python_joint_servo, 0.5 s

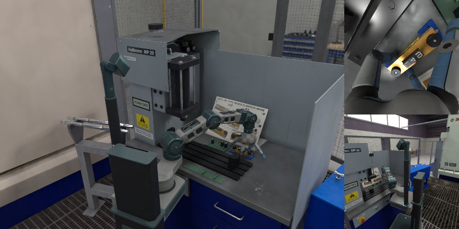R joints -4 43 62 46 0 73 -24, 638 -322 16, 0 0 -100, 97 -26 0, 37, tips 0 -27 158, 124 0 138, 0 28 158, -124 0 138. Torso joints 572. Base. Camera -967 -645 1034, 80 43 -42, 46 -89 -4
arm.servo_j([-0.075, 0.756, 1.074, 0.794, -0.001, 1.277, -0.419])
arm.gripper.move(0.037)
arm.move_thumb(0.000, -0.027, 0.158)
arm.move_index(0.124, 0.000, 0.138)
arm.move_middle(0.000, 0.028, 0.158)
arm.move_ring(-0.124, 0.000, 0.138)
torso.move(0.572)
base.move(0.000, 0.000, 0.000)

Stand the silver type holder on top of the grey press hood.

arm.servo_j([-0.078, 0.760, 1.068, 0.798, -0.001, 1.280, -0.420])
arm.gripper.move(0.018)
arm.move_thumb(0.000, 0.001, 0.141)
arm.move_index(0.111, 0.000, 0.148)
arm.move_middle(0.000, -0.013, 0.131)
arm.move_ring(-0.112, 0.000, 0.148)
